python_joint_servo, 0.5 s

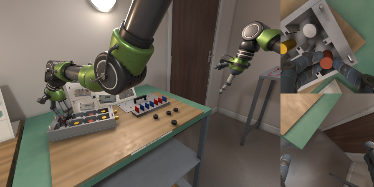R joints 5 -24 139 16 -108 25, 395 -220 186, 67 -7 -74, 63 -48 62, 126, tips 0 -75 146, 12 74 147, -12 74 147. L joints 31 28 64 -13 -55 -159, 596 558 78, -2 -2 -100, 67 75 -2, 15, tips 0 17 145, 12 -15 146, -12 -15 147. Torso joints 783. Base. Camera -70 411 404, 86 -34 -38, -39 -92 -6
right.servo_j([0.091, -0.426, 2.419, 0.281, -1.886, 0.436])
right.gripper.move(0.126)
right.move_thumb(0.000, -0.075, 0.146)
right.move_index(0.012, 0.074, 0.147)
right.move_middle(-0.012, 0.074, 0.147)
left.servo_j([0.548, 0.482, 1.124, -0.221, -0.962, -2.782])
left.gripper.move(0.015)
left.move_thumb(0.000, 0.017, 0.145)
left.move_index(0.012, -0.015, 0.146)
left.move_middle(-0.012, -0.015, 0.147)
torso.move(0.783)
base.move(0.000, 0.000, 0.000)

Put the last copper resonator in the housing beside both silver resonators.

left.servo_j([0.548, 0.481, 1.123, -0.222, -0.960, -2.781])
left.gripper.move(0.020)
left.move_thumb(0.000, 0.019, 0.145)
left.move_index(0.012, -0.018, 0.147)
left.move_middle(-0.012, -0.019, 0.147)
